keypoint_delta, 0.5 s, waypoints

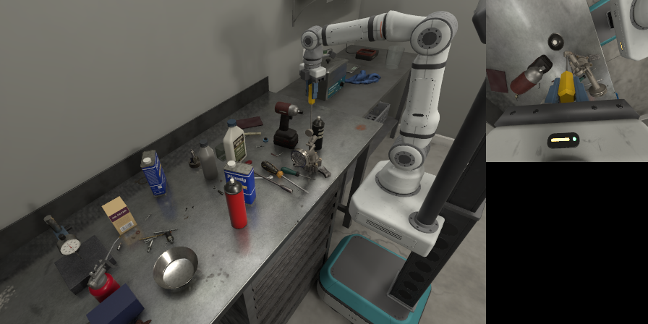R 238 529 1042, 4 100 -1, 43 -3 -90, 25. Base. Camera 853, -6 64 77, 100 10 0

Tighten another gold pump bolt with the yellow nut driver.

R462504473492501461524498537
